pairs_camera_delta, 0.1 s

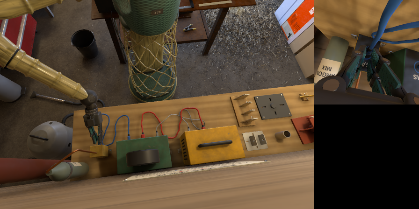R -325 188 887, 11 96 26, 99 -12 4, 14. Camera 974, 0 -34 -94

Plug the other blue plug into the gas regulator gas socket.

position x=+0 y=+2 z=-1 rotation rx=-0.2 ry=+0.0 rz=+0.1 grip=-14
